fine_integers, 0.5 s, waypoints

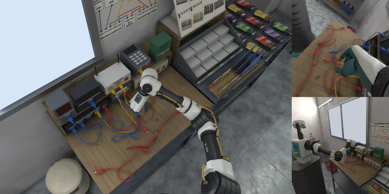R 396 -472 959, -22 -7 -97, 45 88 -17, 13, tips 15 27 124, 15 67 125, 7 43 74, -10 40 66, -21 39 59. Base. Camera 248 -2 1967, 14 -49 -86, -93 -36 5
39553,-47176,95937,-7075,-28563,1859,1307,1496,2699,12428,1529,6675,12546,657,4336,7413,-981,4014,6612,-2147,3886,5948,0,0,0

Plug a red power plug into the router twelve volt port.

38648,-44987,87500,-6632,-26850,-1277,1347,1474,2634,12484,1450,6732,12559,648,4356,7345,-987,4023,6531,-2128,3881,5954,-1,-4,-1
